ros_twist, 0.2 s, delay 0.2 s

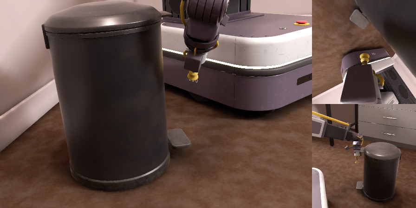R 284 -489 216, -46 19 -87, -77 -57 29, 40. Camera 831 -962 442, -77 52 -37, 58 81 -7

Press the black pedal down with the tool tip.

twist: {linear: {x: 0.000, y: 0.000, z: -0.086}, angular: {x: 0.00, y: 0.00, z: 0.00}}
gripper: {position: 0.040}
